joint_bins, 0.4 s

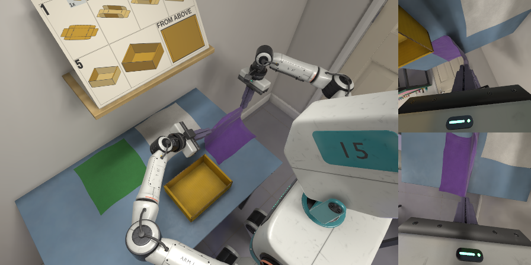R joints 89 59 -77 86 -83 96 -57, 500 -334 121, 1 17 -98, 100 -8 0, 2. L joints 86 23 -95 75 -38 45 97, 520 -105 127, -7 -86 -50, 95 -21 23, 2. Torso joints 293. Base. Camera 183 332 969, 36 -41 -84, -73 -69 2

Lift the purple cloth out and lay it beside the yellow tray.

125 136 129 142 125 120 133 4 132 127 124 130 122 130 126 0 128 128 128 128
